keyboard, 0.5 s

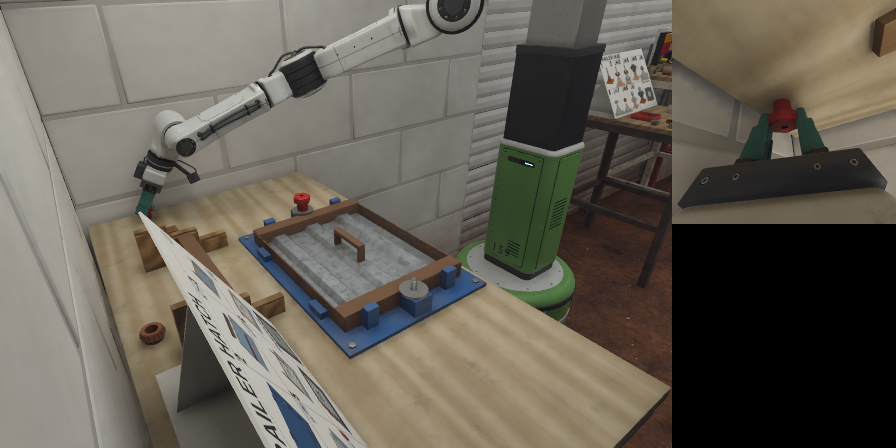R -514 462 979, -49 86 -11, 22 0 -98, 35. Base. Camera 493, -2 48 88, 100 4 0

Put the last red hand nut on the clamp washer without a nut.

> r35 x35
